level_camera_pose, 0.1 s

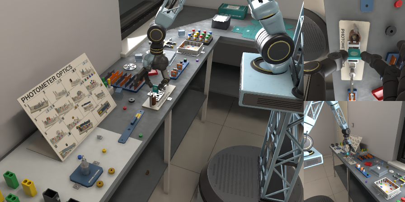R 7 781 1247, -3 100 1, -91 -4 42, 24, tips 0 -25 176, 30 95 176, 0 23 178, -30 94 177. Base. Camera 888, -1 58 82, 100 1 0
R502695562497600501409496542024t500500500i500500500m500500500r500500500 B500500500

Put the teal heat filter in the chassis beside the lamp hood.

R502701561496600501409496542009t500511496m500482494
